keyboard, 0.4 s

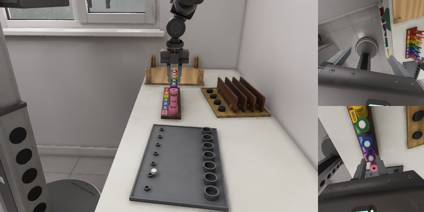R 62 324 953, 0 100 0, 100 0 -6, 29. L -295 55 1279, 0 100 0, 85 0 -52, 110. Camera 473, 0 42 91, 100 0 0

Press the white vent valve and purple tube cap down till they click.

R> r1 x29
